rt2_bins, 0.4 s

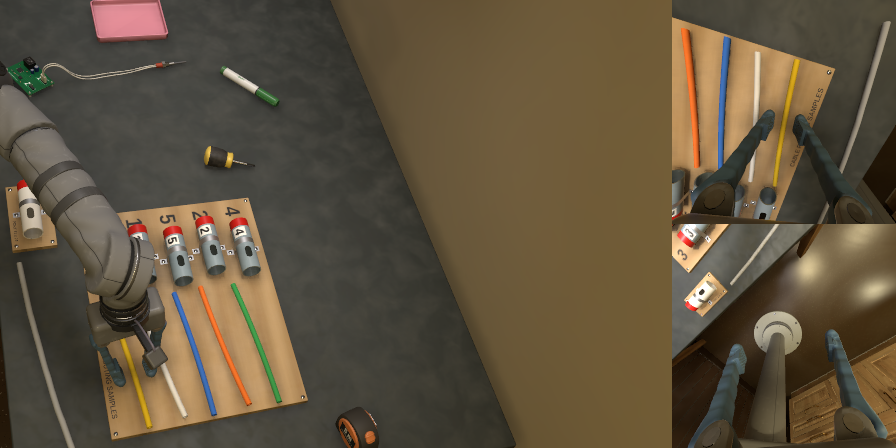R 416 0 1063, 0 0 -100, 32 -95 0, 124. L 748 128 846, 13 -3 -99, -58 -81 -5, 30. Camera 1106 -354 2071, -16 59 -79, 84 50 20

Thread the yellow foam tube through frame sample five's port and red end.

0 128 128 128 128 128 128 0 128 128 127 128 128 126 255
